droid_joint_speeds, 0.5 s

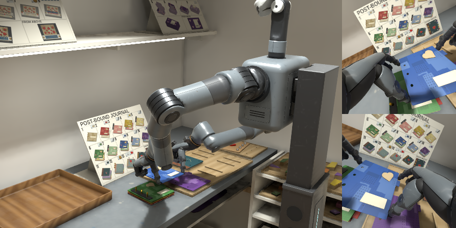R joints 19 22 -70 102 -13 -74 100, 451 54 73, 6 26 -96, 97 -25 -1, 61, tips 14 -7 123, 28 98 125, 6 43 73, -13 41 66. L joints 46 78 -99 113 -11 -27 122, 472 214 75, -1 -25 -97, -100 2 1, 61, tips 15 6 123, 28 -99 125, 6 -44 73, -13 -40 65. Torso joints 778. Base. Camera -516 1480 806, 55 -79 -27, -82 -58 3

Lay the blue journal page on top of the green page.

[0.07, -0.28, -0.10, -0.29, -0.06, -0.03, 0.10, 0.36, 0.000, 0.000, 0.000, 0.000, 0.000, 0.000, 0.000, 0.000, 0.000, 0.000, 0.000, 0.000, -0.23, 0.13, 0.18, -0.17, -0.28, 0.31, 0.15, 0.37, 0.000, 0.000, 0.000, 0.000, 0.000, 0.000, 0.000, 0.000, 0.000, 0.000, 0.000, 0.000, 0.000, 0.000, 0.000, 0.000]
